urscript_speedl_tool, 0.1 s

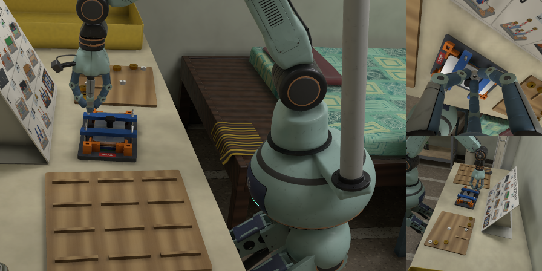R -198 733 1474, 0 100 1, -12 -1 99, 14, tips 0 -14 146, 14 8 146, -13 7 146. Base. Camera 837, 5 47 88, 99 -11 0

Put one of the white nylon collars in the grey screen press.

speedl(in_tool([0.018, -0.063, 0.074, 0.00, 0.00, 0.00]), a=5)
rq_move(255)
set_thumb([0.000, 0.000, 0.000])
set_index([0.000, 0.000, 0.000])
set_middle([0.000, 0.000, 0.000])
set_base([0.000, 0.000, 0.00])
